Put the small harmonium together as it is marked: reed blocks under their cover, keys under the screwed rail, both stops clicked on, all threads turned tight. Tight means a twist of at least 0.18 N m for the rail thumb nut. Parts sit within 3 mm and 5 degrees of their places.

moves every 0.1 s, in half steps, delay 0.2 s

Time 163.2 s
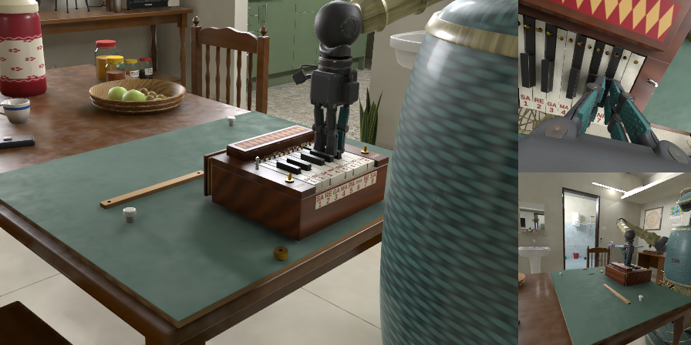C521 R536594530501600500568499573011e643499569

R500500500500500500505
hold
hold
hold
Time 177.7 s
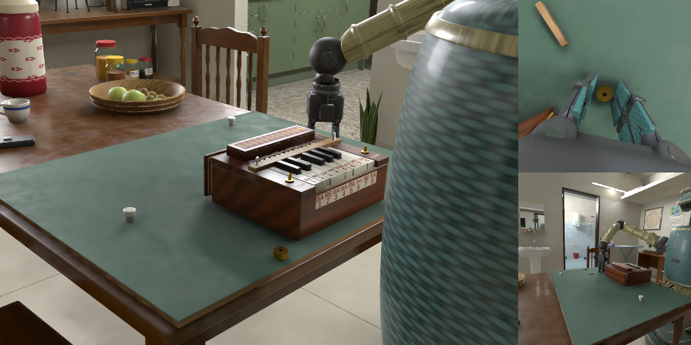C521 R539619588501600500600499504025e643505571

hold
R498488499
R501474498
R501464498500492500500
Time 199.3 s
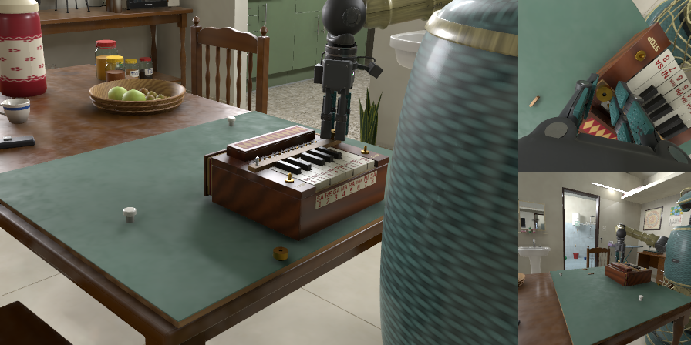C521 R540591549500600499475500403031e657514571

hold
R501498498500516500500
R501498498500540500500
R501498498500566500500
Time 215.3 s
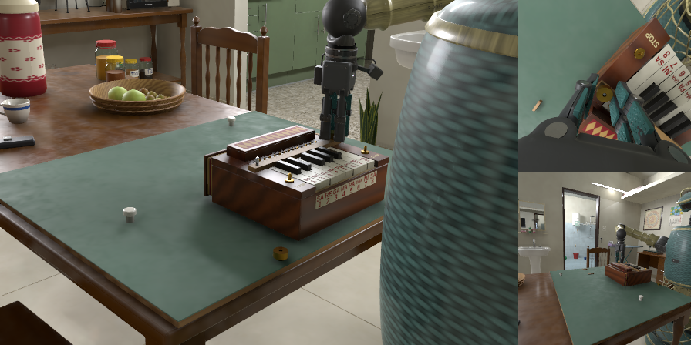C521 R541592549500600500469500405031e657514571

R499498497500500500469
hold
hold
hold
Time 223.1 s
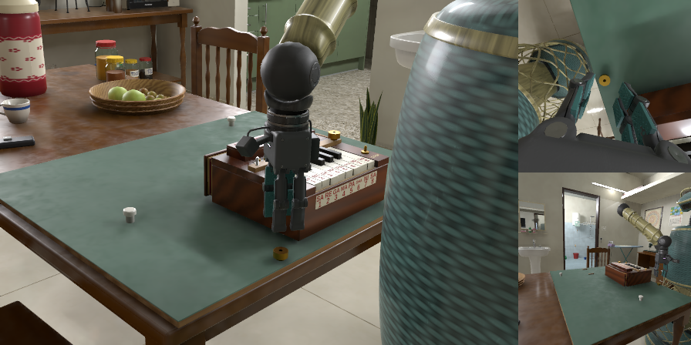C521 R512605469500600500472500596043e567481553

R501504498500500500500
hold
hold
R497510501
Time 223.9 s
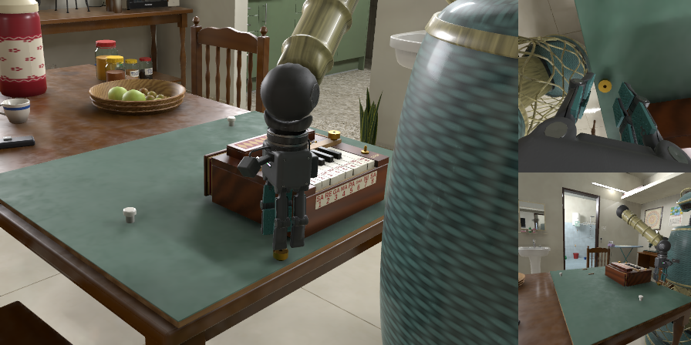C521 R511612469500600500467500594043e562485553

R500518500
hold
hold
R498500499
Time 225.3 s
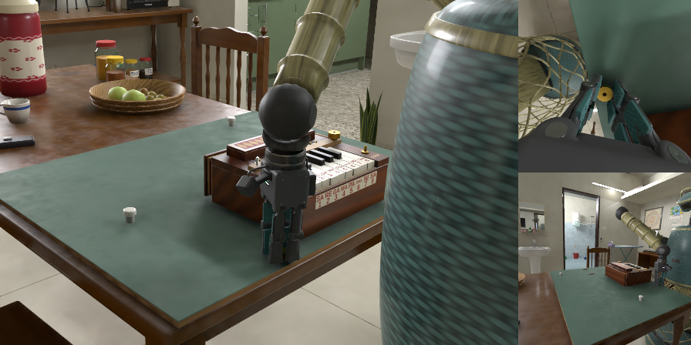C521 R511619469500600500467500594021e557489553

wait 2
R500488500
R500474500
R501462498500492500500
R501456498501484498500
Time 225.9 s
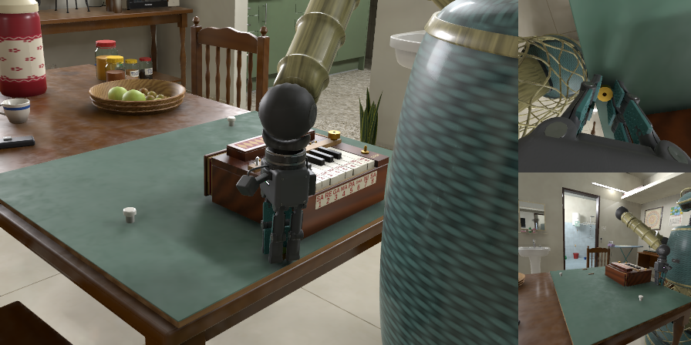C521 R511619469500600500467500594021e558489554

R500454500501470498500
R499454502500456500500
R498454503500442500500
R500456504500430500500
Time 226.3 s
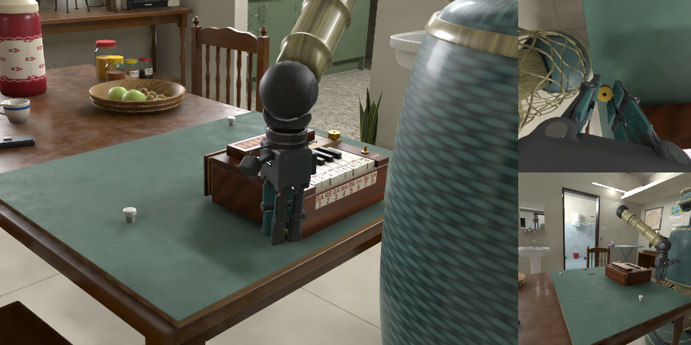C521 R511609469500600500455500589021e564485554

R497456508500424500500
R496456514500420500500
R494460520500420500500e535528530
R492464523500420500500
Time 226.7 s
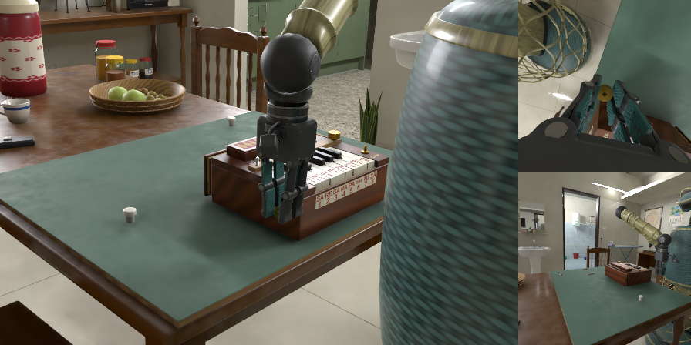C521 R511599470500600500418500557021e571485557

R491468530500420500500
R490470534500420500500
R489476536500420500500
R490480538503420499500
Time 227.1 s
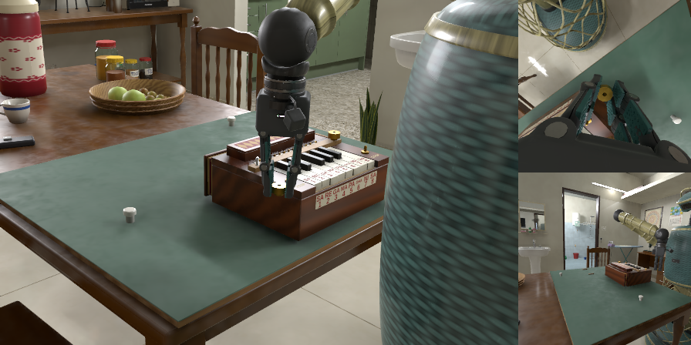C521 R510592474499600500400500509021e579491564

R488486540503420499500
R487486542502418501500
R489490543500418500500
R489490543500420500500e524540522
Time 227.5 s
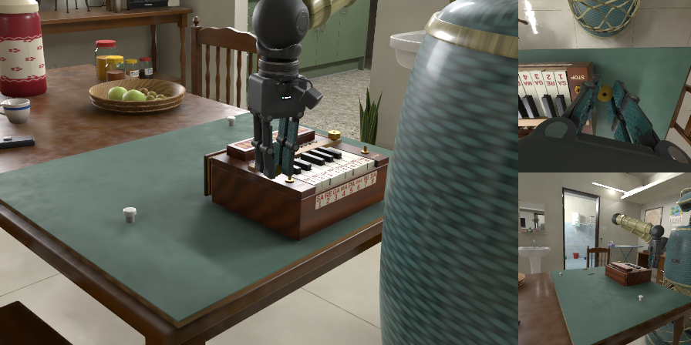C521 R507586484500600500416500445021e586498569

R487490542500420500500e520540520
R487492542502422501500e518534516
R488494545502426501500
R489496543502434501500
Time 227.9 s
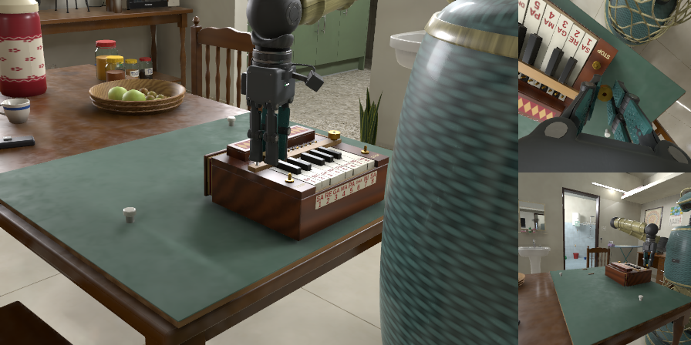C521 R505584493500600499462499408021e591506574

R488500545503448499500
R488506540501464498500
R492514528500480500500
R496518514502490501500
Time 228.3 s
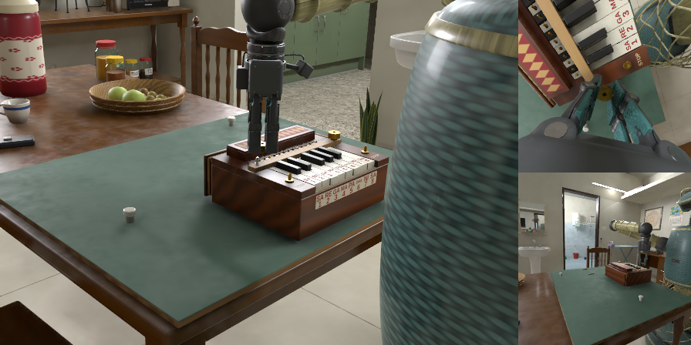C521 R503583502500600499506499400021e595512577

R500512504
hold
hold
R498500499
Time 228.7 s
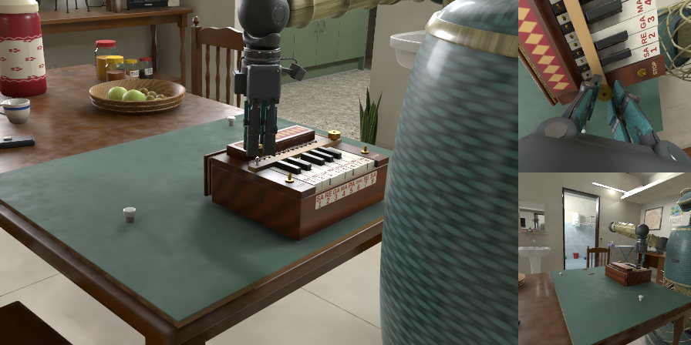C521 R501586507500600500519500402021e596515578

R496502502
R495504504
R498504503
R499504502
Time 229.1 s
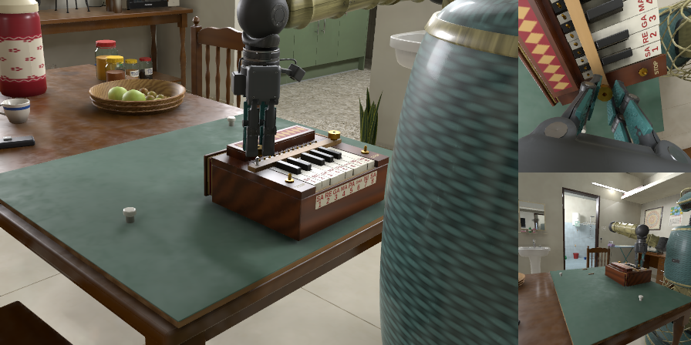C521 R501587507500600500519500402021e596515578

R498504499
R498504499
R500506500
R500508500
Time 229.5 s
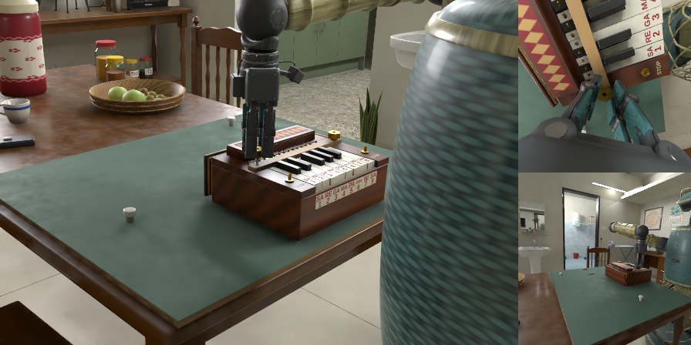C521 R500588508500600500519500402021e596516578

R500510500
R498508499
R499508497
R500508500
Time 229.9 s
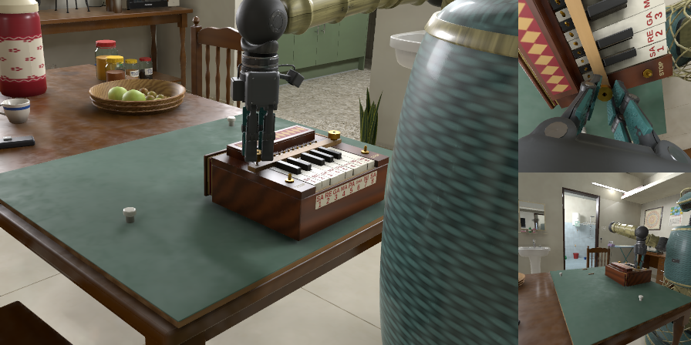C521 R500590508500600500519500402021e596516578

R500506500
hold
hold
R498502499500526500490
R498502499500556500500e498498499
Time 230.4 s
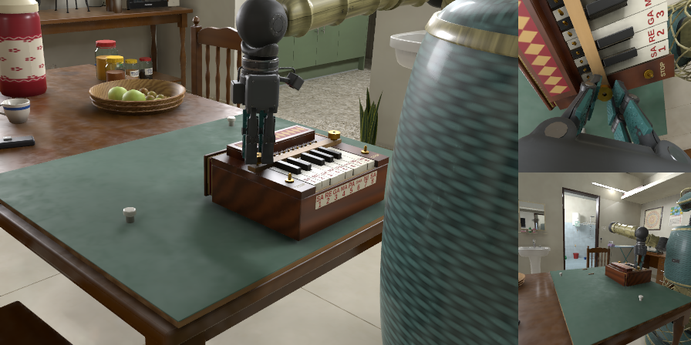C521 R501591508500600500519500402021e596517578

R498502499500582500500
R500502500500598500500
R500502500500606500500
R500502500500608500500
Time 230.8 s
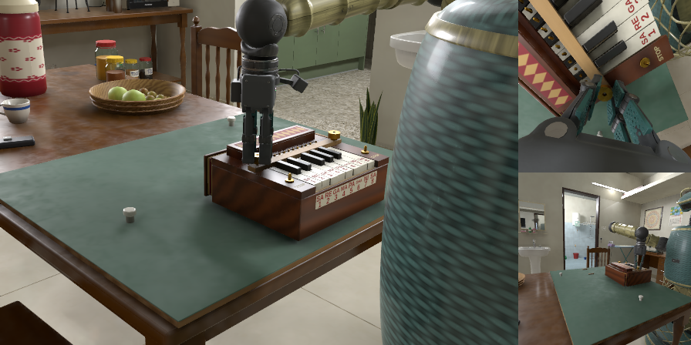C521 R501591508501600500492500400021e596516578

R498502499500606500500e500478493
R498502499500608500500
R498502499500608500500
R500502500500606500500
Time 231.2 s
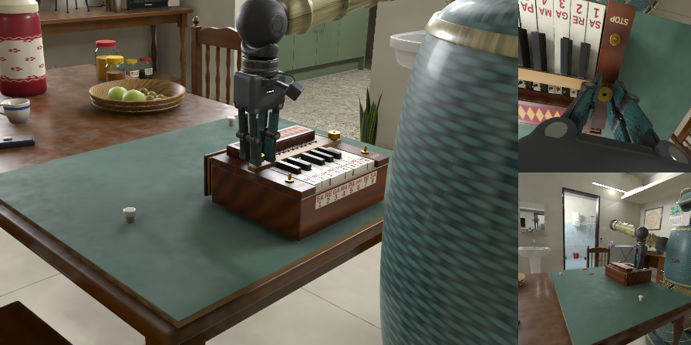C521 R501591508501600500419500442021e596510576

R500502500500608500500e499476490
R500502500500608500500
R500502500500606500500
R500502500500606500500
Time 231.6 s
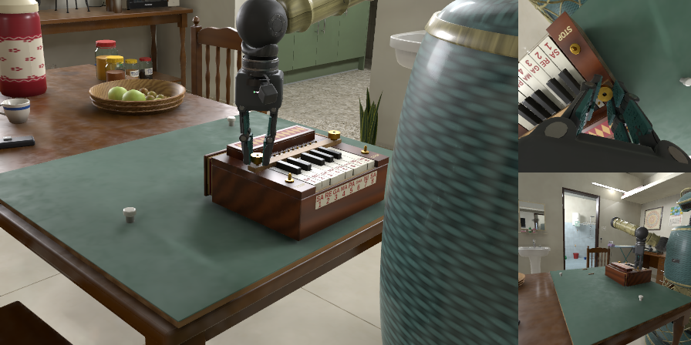C521 R501591508500600500402501518021e596504574

R500502500500606500500
R500502500501606498500e495470485
R499502502501608498500
R499502502500608500500
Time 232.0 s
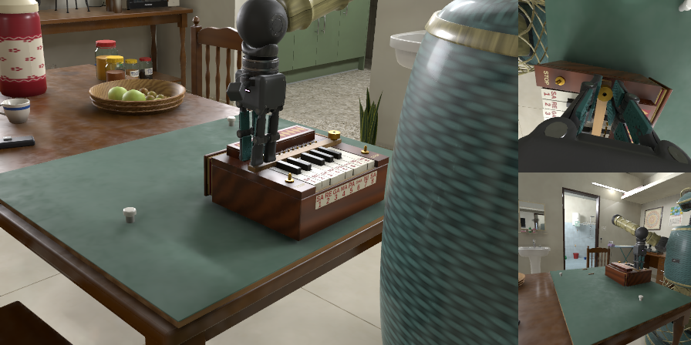C521 R501591508500600500436500577021e596497571

R499502502500608500500
R499502502500606500500e495464478
R499502502500608500500
R499502502501608498500
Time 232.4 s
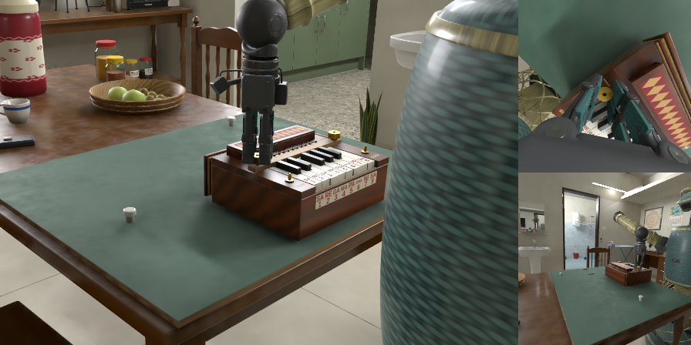C521 R501591508500600500520500598021e595490567

R499502502501608498500e492460471
R499502502502608501500
R499502502502606501500
R499502502501604498500
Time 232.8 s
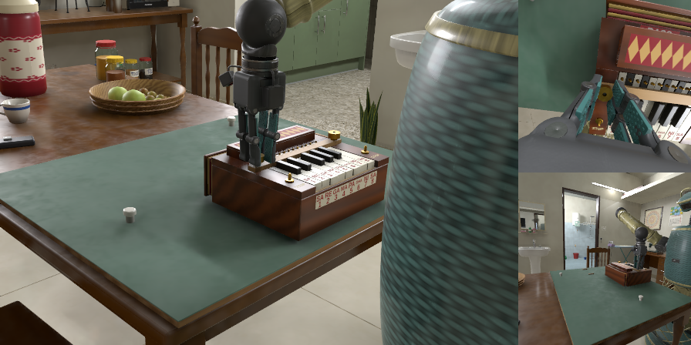C521 R501591507501600499584500554021e594481561

R499502502501590498500
R499502502502570501500e491468473
R499502502502540501500
hold
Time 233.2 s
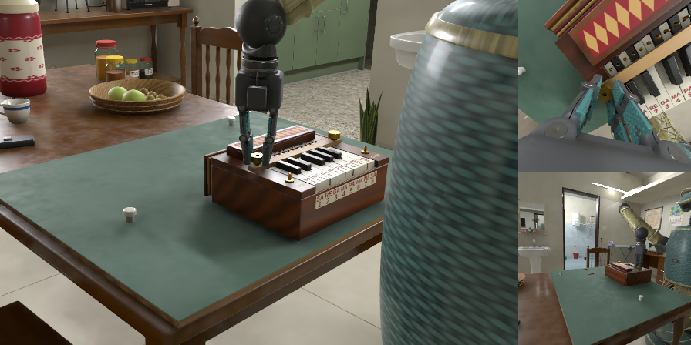C521 R501591507501600499600499490021e593472554

hold
hold
R500500500500500500500
hold
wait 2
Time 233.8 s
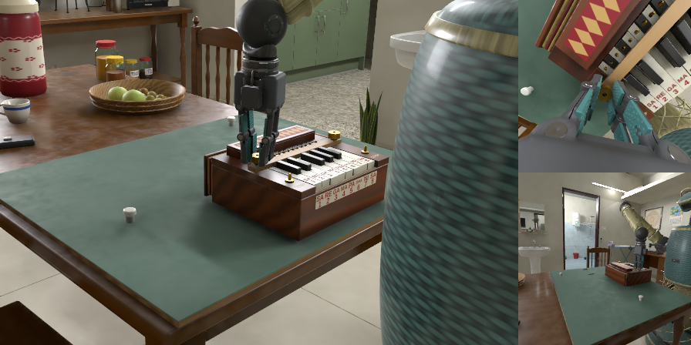C521 R501591507500600500594500465021e592470552

R500500500500500500510
hold
hold
hold
R498500499500488500500
